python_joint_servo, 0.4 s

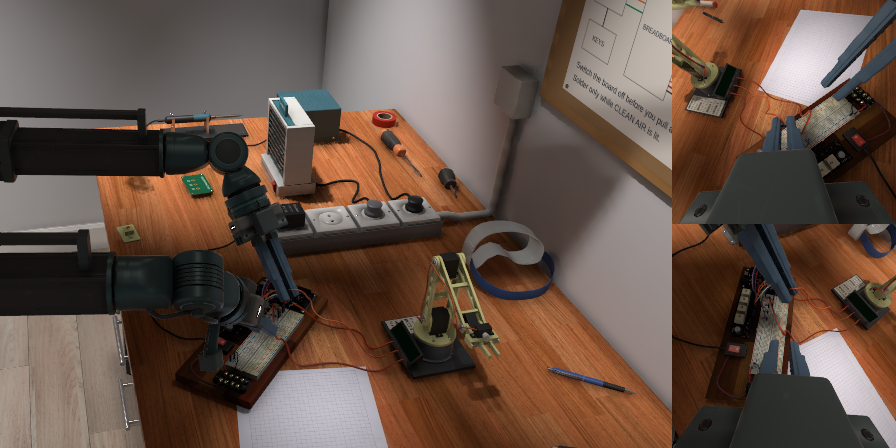R joints 11 140 146 35 -67 -70, 841 -201 846, 49 44 -76, 75 -65 11, 14. L joints -11 198 198 36 -67 -71, 899 -131 848, 28 -60 -75, -95 -31 -11, 7. Torso joints 538. Camera 585 -1073 1619, 32 78 -54, 94 -32 9
right.servo_j([0.197, 0.140, 0.146, 0.605, -1.166, -1.228])
right.gripper.move(0.014)
left.servo_j([-0.198, 0.198, 0.198, 0.624, -1.164, -1.232])
left.gripper.move(0.007)
torso.move(0.538)

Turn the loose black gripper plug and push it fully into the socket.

right.servo_j([0.192, 0.162, 0.167, 0.653, -1.271, -1.467])
left.servo_j([-0.177, 0.207, 0.207, 0.704, -1.254, -1.526])
left.gripper.move(0.000)
